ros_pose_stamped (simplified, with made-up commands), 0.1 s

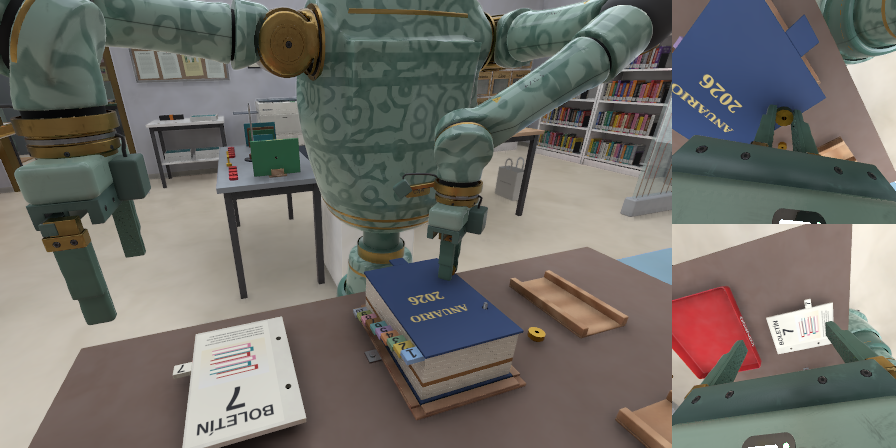R 363 -500 230, -1 0 -100, -100 9 1, 110. L 324 -52 104, 1 0 -100, -57 82 0, 22. Base. Camera 713 -401 403, -86 33 -40, 37 93 -3
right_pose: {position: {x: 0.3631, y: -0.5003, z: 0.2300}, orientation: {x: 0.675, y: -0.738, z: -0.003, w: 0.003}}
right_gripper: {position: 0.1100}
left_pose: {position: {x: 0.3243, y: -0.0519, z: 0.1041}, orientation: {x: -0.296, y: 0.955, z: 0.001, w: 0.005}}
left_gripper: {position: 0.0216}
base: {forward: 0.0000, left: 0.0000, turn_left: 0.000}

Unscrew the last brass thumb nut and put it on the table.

right_pose: {position: {x: 0.3630, y: -0.5000, z: 0.2301}, orientation: {x: 0.675, y: -0.738, z: -0.002, w: 0.003}}
left_pose: {position: {x: 0.3240, y: -0.0529, z: 0.1037}, orientation: {x: -0.150, y: 0.989, z: 0.000, w: 0.005}}
left_gripper: {position: 0.0376}
